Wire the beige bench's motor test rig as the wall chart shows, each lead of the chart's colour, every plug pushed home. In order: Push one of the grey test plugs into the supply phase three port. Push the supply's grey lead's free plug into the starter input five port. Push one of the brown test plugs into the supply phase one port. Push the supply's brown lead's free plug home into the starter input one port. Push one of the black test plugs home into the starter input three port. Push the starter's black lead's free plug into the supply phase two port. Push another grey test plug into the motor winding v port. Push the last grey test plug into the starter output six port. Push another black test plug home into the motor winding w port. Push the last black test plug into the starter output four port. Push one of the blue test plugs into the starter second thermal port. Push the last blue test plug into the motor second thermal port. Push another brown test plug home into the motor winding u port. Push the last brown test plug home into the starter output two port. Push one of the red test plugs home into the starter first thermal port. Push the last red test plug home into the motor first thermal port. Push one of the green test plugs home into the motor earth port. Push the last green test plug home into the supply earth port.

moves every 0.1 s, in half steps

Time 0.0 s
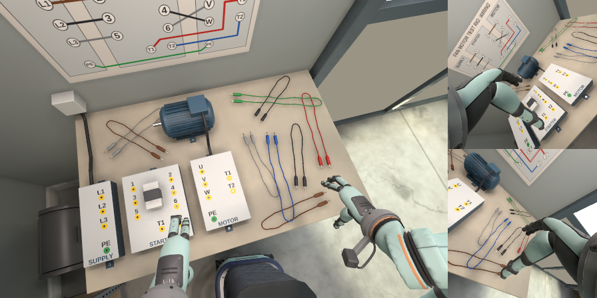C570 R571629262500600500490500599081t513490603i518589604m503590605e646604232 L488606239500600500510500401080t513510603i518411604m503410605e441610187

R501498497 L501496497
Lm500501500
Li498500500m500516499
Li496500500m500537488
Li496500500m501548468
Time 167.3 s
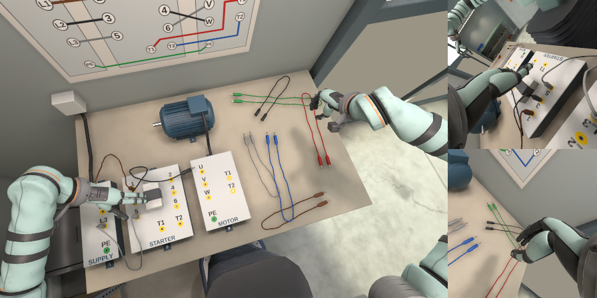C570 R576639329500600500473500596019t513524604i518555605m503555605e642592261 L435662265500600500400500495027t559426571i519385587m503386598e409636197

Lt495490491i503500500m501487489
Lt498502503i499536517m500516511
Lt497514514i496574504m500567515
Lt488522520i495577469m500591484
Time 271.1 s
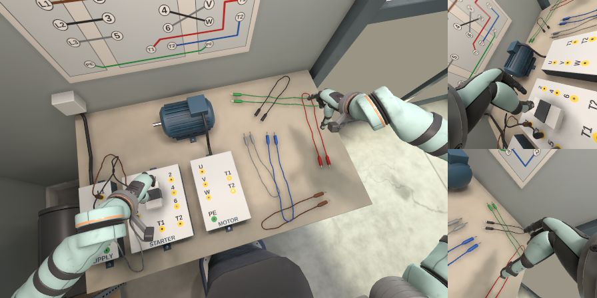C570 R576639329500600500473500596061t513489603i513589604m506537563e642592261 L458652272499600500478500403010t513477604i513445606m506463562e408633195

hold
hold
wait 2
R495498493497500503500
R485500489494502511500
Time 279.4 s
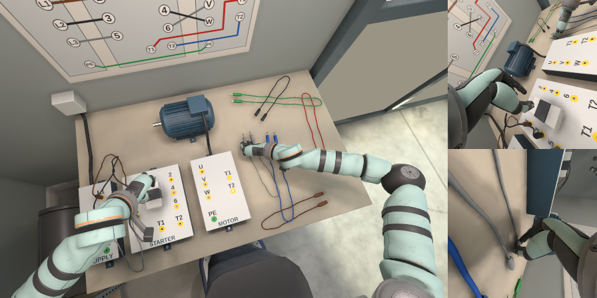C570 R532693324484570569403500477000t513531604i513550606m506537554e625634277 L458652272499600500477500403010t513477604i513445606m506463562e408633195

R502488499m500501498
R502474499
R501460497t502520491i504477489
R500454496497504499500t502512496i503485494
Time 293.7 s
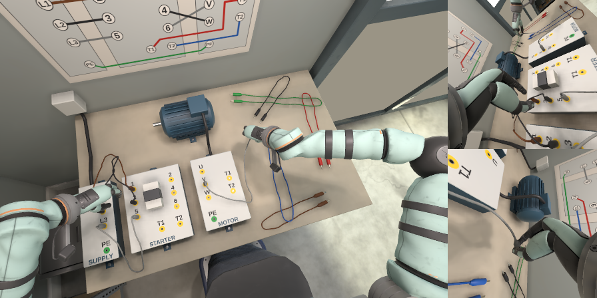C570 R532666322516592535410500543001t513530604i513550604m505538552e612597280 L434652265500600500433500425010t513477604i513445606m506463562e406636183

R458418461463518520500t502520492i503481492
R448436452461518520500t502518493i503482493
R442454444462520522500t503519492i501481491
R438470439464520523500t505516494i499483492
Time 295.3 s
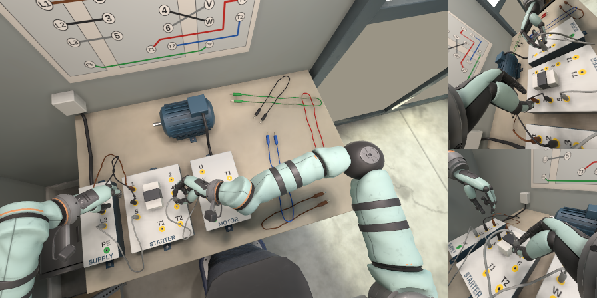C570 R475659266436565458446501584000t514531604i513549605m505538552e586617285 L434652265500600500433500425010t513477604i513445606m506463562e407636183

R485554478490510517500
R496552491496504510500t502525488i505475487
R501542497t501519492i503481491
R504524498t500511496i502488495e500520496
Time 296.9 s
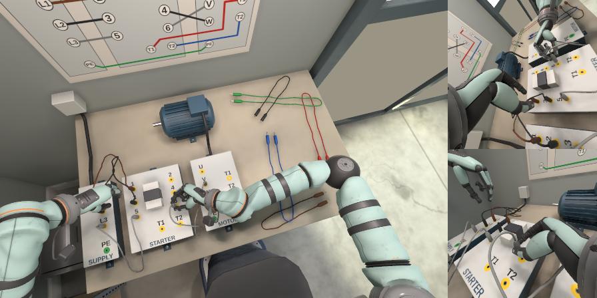C570 R472671264431558458449502586002t513530604i514550605m505538552e585637282 L434652265500600500433500425010t513477604i513445606m506463562e407636183

R504504500498500501500
R507504501
R509504501
R507504501
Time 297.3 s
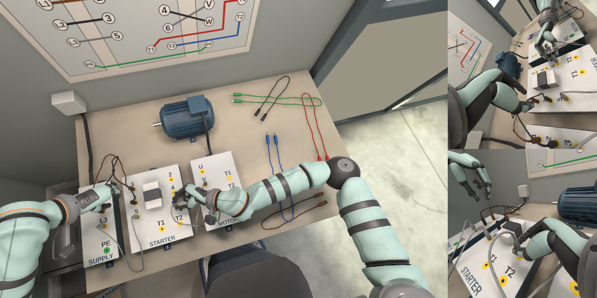C570 R473672264431558457449502586002t513530604i514550605m505538552e586638282 L434652265500600500433500425010t513477604i513445606m506463562e407636183

R502506499
R501504497
Rt502512496
Rt502515495i502485494
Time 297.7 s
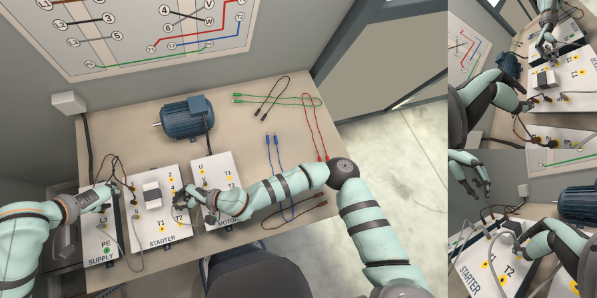C570 R473673264430558457449502586001t514530604i514550605m505538552e587639282 L434652265500600500433500425010t513477604i513445606m506463562e407636183

Rt502518493i502482492
Rt502520491i503480490
Rt503523490i504477489
Rt503525488i504475487
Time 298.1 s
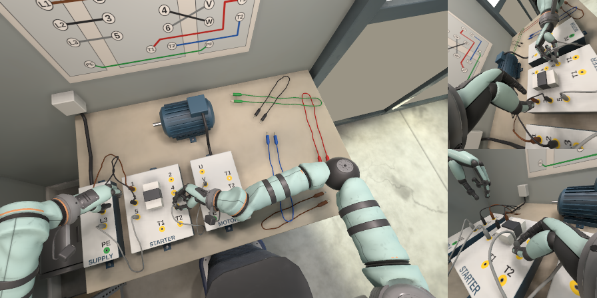C570 R473673264430558457449502586001t514530604i514549604m505538552e587639282 L434652265500600500433500425010t513477604i513445606m506463562e407636183

Rt503526488
Rt504527487i505474486
R502502499t505534479i507467478
R502508499t505535478i507466477
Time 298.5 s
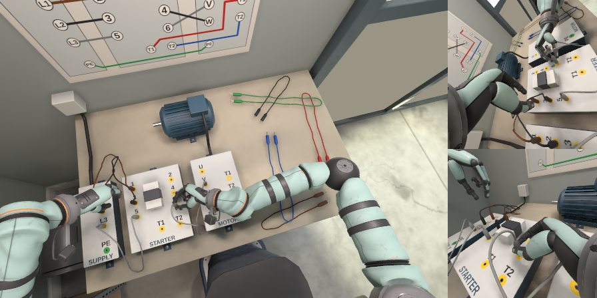C570 R473674264430558457449502586000t514531604i514549604m505538552e587639282 L434652265500600500433500425010t513477604i513445606m506463562e407636183

R503510497t505536478i508465476
R503510497
R503510497
R503514497
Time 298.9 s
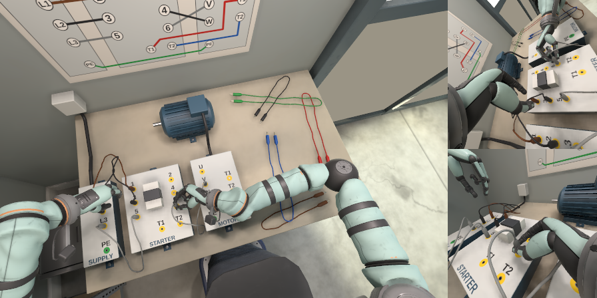C570 R473675264430558458449502586000t515531604i514549604m505538552e587641281 L434652265500600500433500425010t513477604i513445606m506463562e407636183

R503516497
R502518495
R502516495
hold
R503506497
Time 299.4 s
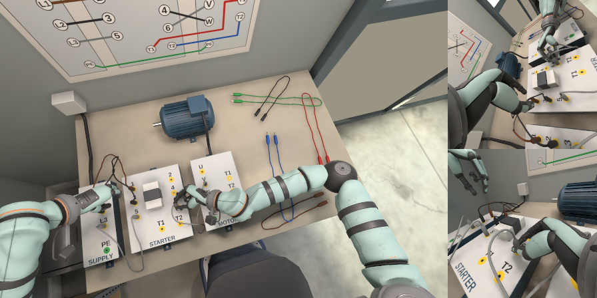C570 R473677264430558458449501586000t516531604i514549604m505538552e587643281 L434652265500600500433500425010t513477604i513445606m506463562e407636183

R503502497
hold
hold
hold
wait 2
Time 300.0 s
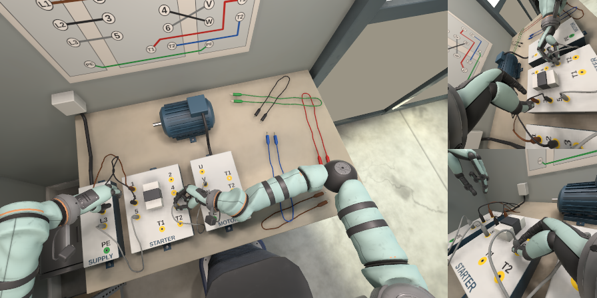C570 R473676264430558458449502586000t516531604i514549604m505538552e587642281 L434652265500600500433500425010t513477604i513445606m506463562e407636183

R503500497t502526487i505475487e494492502 L502486510
R503498497t500506498i501494498 L500472522
Rt500499500i500501500 L501462530
Rt500499500i500501500 L503454533500498500500
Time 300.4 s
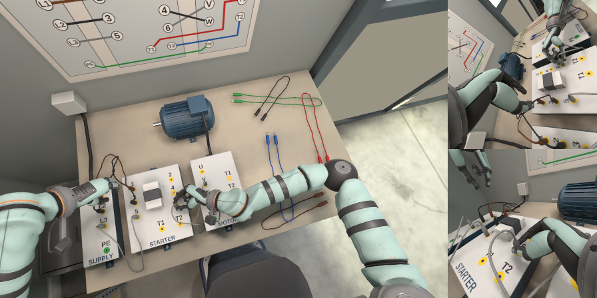C570 R473676264430558458449502586002t515529604i514550605m505538552e587641281 L434647269500600500433500425010t513477604i513445606m506463562e407633188

Rt501499500i500502500 L501442539503492501500
R504496498t500498500i500502500 L499432546503490501500
R512482504t500497500i500503500 L501426549500490500500
R524466512 L501424549500490500500
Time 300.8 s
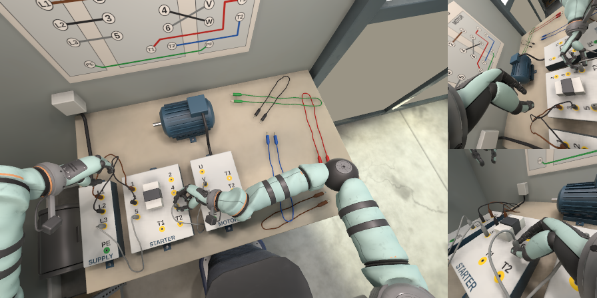C570 R474675264431558457449502586006t516527604i514553605m505538552e588640282 L433634279500600500438500421010t513477604i513445606m506463562e409625200

R535452516504502494500t500496500i500501500m500499502 L501428545503492501500
R540440518508504488500t498497500m500500505 L502440536
R545426520511504480500i499500500m500500505e521386513 L501466519
R551414520515506474500m500500505e518360506 L502488504
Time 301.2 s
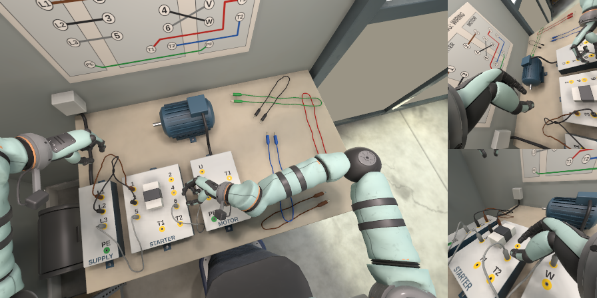C570 R483663269435566462452502587009t514524604i513554605m505537556e593623285 L433622287500600500441500419010t513477604i513445606m506463562e412618209

R558412520518508469500m500500502e523354493
R564418525518510465500t499500500m500500502 L503498497500500500500
R572424529517510463500m500500502 L504496498
R579432530516510461500i500501500
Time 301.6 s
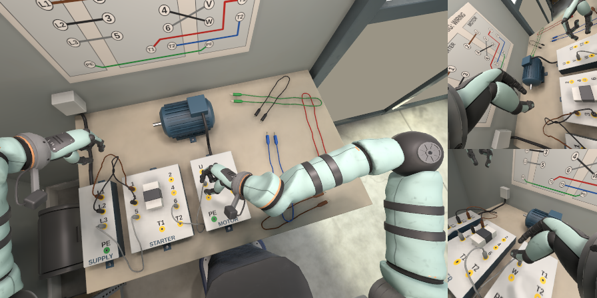C570 R497646276451584477459501591010t513524604i513555605m506537559e599593281 L433622287500600500441500419010t513477604i513445606m506463562e412618209

R583438533516512461500m500500502
R583442535516512461500
R585446534514510460500m500500502
R585448534515510462500
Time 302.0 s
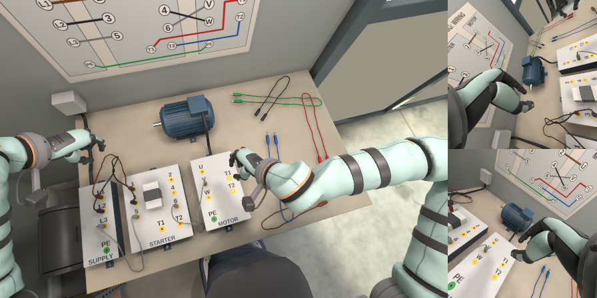C570 R516634284476597491467501594010t513524604i513556605m506537561e608577272 L433622287500600500441500419010t513477604i513445606m506463562e412618209

R585448534513510464500
R585452534511508468500
R578456533505506476500
R569462530503504486500
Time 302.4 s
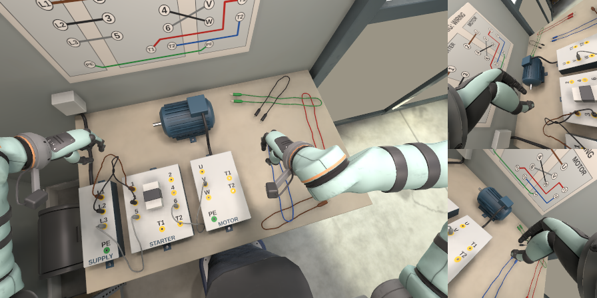C570 R535624291498600499472501596010t513524604i513556605m506537562e617571265 L433622287500600500441500419010t513477604i513445606m506463562e412618209

R542476518
hold
R502498499
hold
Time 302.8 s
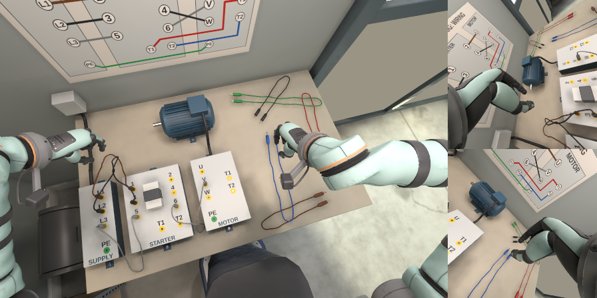C570 R540622294500600499473501596010t513524604i513556605m506537562e621571263 L433622288500600500441500419010t513477604i513445606m506463562e412618209

hold
hold
hold
hold
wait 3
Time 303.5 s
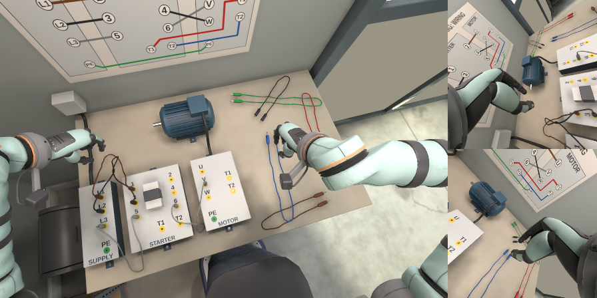C570 R540622294501600499473501596010t513524604i513556605m506537562e621571263 L433622287500600500441500419010t513477604i513445606m506463562e412618209

R502504499 L502502499
R502518499e498526512 L501518502e496512502
R503536501e499550520 L501538502e490524497
R502550504e499560524 L501550502497500499500e488534496
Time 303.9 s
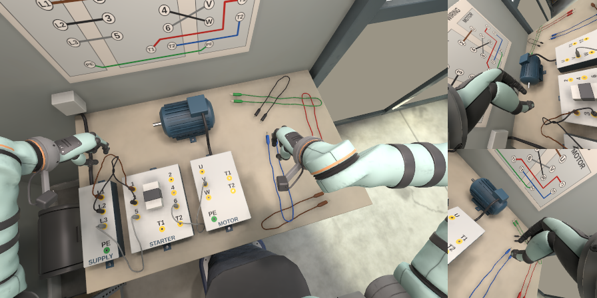C570 R540628294501600499473501596010t513524604i513556605m506537562e621576266 L433629288500600500441500419010t513477604i513445606m506463562e411621209

R501546502498500501500e500554522 L501544502e488532498
R501538497e499550518 L501536497e490532497
R502532495e498548516 L504530494e489532500
R504528494502500499500e500548515 L503526492e490532502
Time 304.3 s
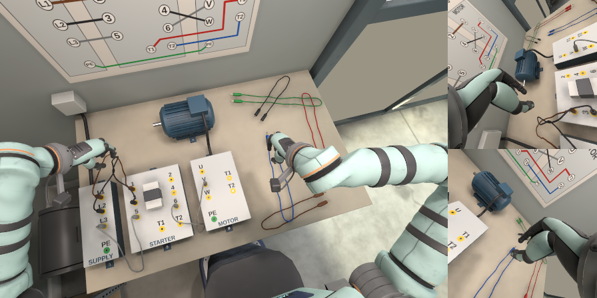C570 R540638295501600499473501596010t513524604i513556605m506537562e621588270 L433638288500600499441500419010t513477604i513445606m506463562e408628208

R504518494e501546513 L502516495503500501500e493528503
R502502495e501526508 L504500494
R502494495
hold
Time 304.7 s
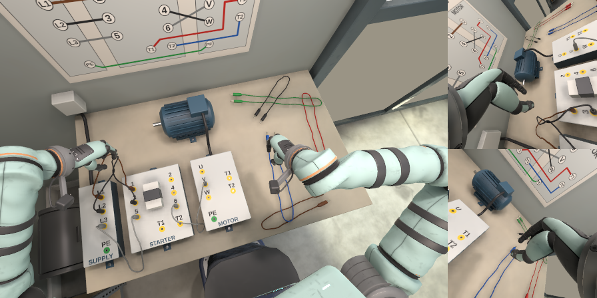C570 R540639294501600499473501596010t513524604i513556605m506537562e621593271 L433639288500600500441500419010t513477604i513445606m506463562e407630207

hold
hold
R506492519
R511480537
